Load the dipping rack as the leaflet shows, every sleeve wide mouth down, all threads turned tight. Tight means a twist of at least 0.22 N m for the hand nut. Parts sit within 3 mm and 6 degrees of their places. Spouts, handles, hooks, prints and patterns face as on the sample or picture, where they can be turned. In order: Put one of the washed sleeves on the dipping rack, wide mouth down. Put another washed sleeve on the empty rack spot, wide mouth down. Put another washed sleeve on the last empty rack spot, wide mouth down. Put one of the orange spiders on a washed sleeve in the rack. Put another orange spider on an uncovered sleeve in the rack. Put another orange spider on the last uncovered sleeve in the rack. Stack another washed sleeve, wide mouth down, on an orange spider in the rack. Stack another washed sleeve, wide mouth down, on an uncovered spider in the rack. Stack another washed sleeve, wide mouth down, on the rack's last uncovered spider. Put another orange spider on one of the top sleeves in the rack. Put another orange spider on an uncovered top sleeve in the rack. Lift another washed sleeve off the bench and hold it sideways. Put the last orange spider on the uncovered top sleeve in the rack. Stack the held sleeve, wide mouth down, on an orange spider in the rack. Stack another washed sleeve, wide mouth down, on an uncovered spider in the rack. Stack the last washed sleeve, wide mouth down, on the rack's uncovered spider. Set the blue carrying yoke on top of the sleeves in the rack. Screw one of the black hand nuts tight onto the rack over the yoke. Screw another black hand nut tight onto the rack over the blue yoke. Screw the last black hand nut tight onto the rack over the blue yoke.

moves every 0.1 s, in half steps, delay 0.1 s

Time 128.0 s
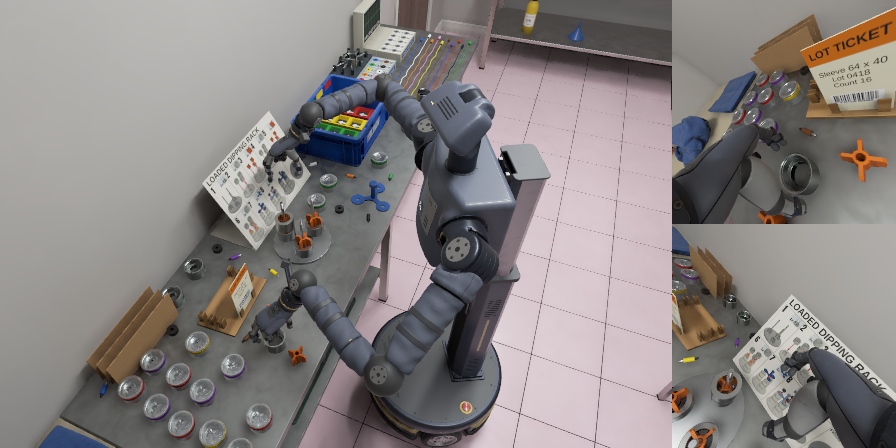C547 R449765556500599487400501502075t515501625i524591625m506591625r490540566l478539559e534730615 L445808430501600500593499537080t515501625i524406625m506406626r490460566l479461559e519767376

R502482510
R499494503
hold
hold
hold
hold
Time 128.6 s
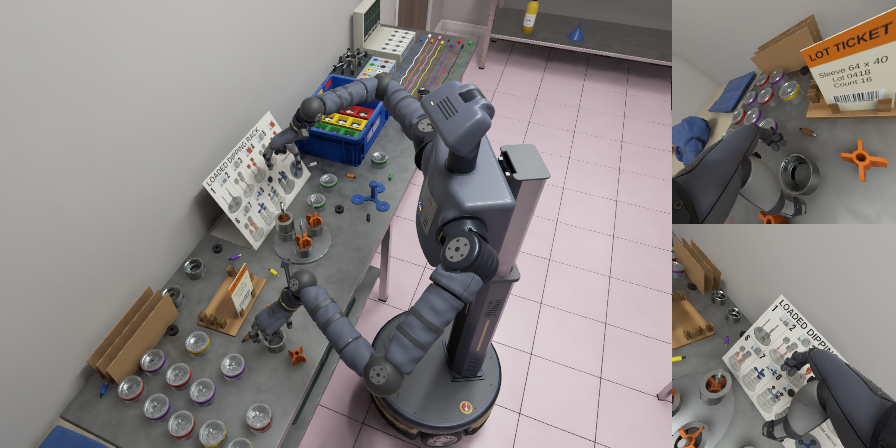C547 R449763557500600490400500504075t515501625i524591625m506591625r490540566l478539559e533729615 L445808430501600500593499537080t515501625i524406625m506406626r490460566l479461559e519767376

hold
R499502498
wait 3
L499518498499498503500
L499536496t500497500i500504500m500504500
L501544496t500496500i500502500m500502499
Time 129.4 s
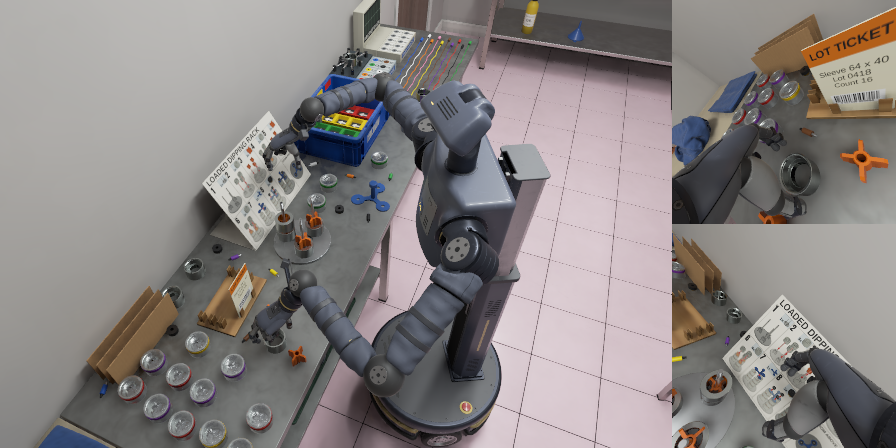C547 R449763557500599490400500504075t515501625i524591625m506591625r490540566l478539559e533730615 L445809430500600500593500537080t515501625i524406625m506406626r490460566l479461559e519768376

L499540498t500486501i500507501m500507500r500500498l500500498
L500534500t500498500i500501500m500502500r499500500l500501500
L500526500t500490500i500507500m500506500r500500498l500500499
L500514500t500505499i500499499m501498500r500500501l500500501
L500504500
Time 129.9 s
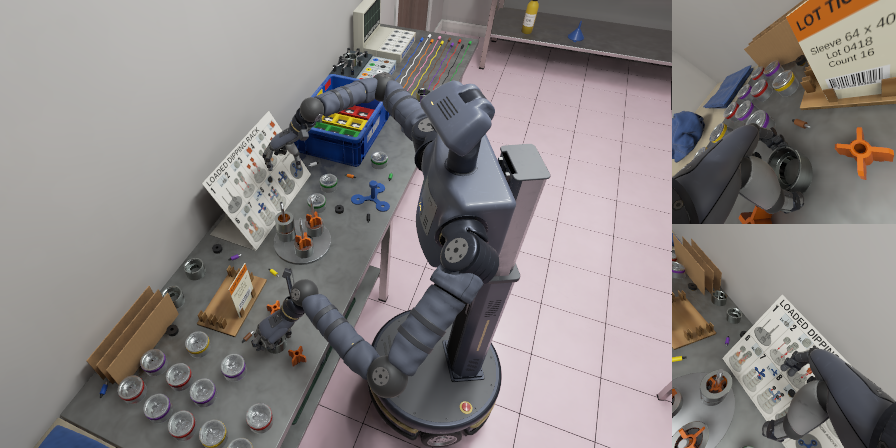C547 R449763557500600490400500504075t515501625i524591625m506591625r490540566l478539559e533730615 L445819429500600500593500538065t515492625i523412626m506412625r490460565l479461559e521771377

Lt500507499
Lt500497500i500505500m500505500
Lt500487500i500513500m500512500
Li500513500m500512500
Lt500498500i500501500m500500499
